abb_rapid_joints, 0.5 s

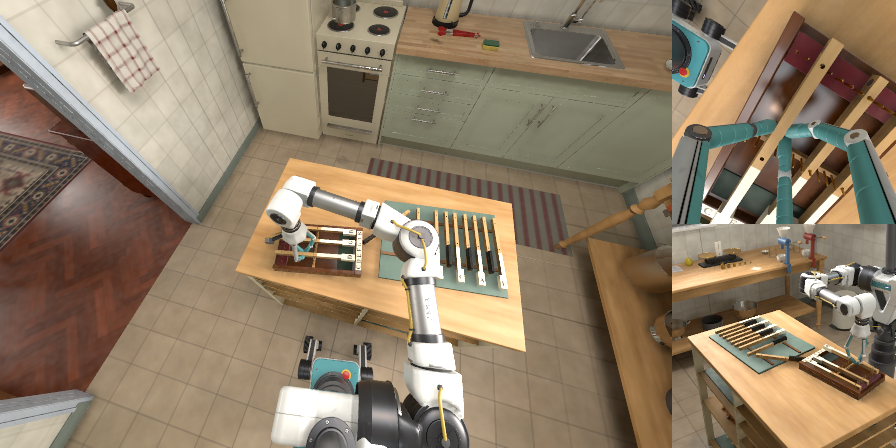R joints 108 0 -90 76 -81 96 -106, 499 163 74, -4 -6 -100, 100 3 -4, 6, tips 0 -16 199, 5 4 197, -5 4 197. Torso joints 226. Base. Camera 185 5 909, 47 5 -88, 10 -99 0
MoveAbsJ [107.6,0.2,-90.0,75.6,-81.1,96.0,-106.3], vmax, fine, tool0;
g_MoveTo 6.4;
Set_thumb [0.0,-15.6,199.0];
Set_index [4.5,4.3,197.4];
Set_middle [-5.4,4.2,197.3];
Set_torso [225.7];
Set_base [0.0,0.0,0.0];

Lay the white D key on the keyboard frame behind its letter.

MoveAbsJ [106.7,0.3,-90.6,76.0,-81.9,95.1,-106.1], vmax, fine, tool0;
g_MoveTo 12.1;
Set_thumb [0.0,9.5,189.1];
Set_index [-0.4,-13.7,192.1];
Set_middle [-1.0,-13.6,192.0];
